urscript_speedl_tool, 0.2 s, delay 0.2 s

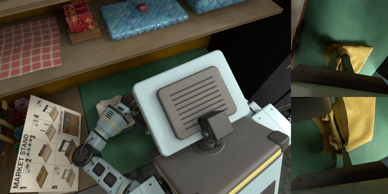R 45 941 379, 38 89 25, 74 -46 49, 17. L -26 941 483, 38 89 25, 74 -45 50, 17. Base. Camera 980, -3 86 52, 100 4 0

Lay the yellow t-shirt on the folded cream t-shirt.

speedl(in_tool([0.001, -0.021, -0.022, 0.00, 0.00, 0.00]), a=5) # right
rq_move(216) # right
speedl(in_tool([-0.001, -0.022, -0.022, 0.00, 0.00, 0.00]), a=5) # left
rq_move(216) # left
set_base([0.000, 0.000, 0.00])
